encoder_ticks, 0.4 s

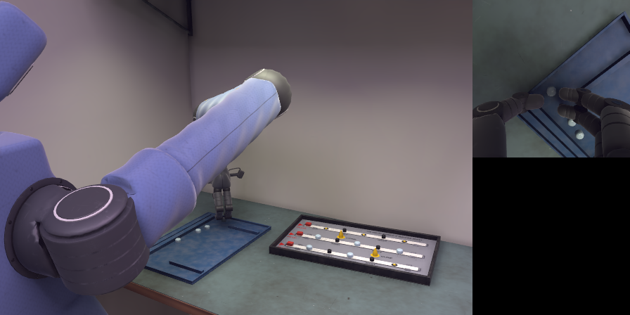R joints 107 8 -118 71 -71 23 -65, 913 16 25, 0 0 -100, -78 -62 0, 22, tips 0 -23 158, 15 22 160, -15 22 160. Torso joints 539. Base. Camera -411 -719 635, 86 44 -26, 44 -90 -3
3264,2142,707,2860,1237,2315,1304,22,0,-23,158,15,22,160,-15,22,160,539,0,0,2048

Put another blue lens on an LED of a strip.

3254,2142,705,2859,1243,2307,1305,22,0,-23,159,15,22,160,-15,22,160,540,0,0,2048
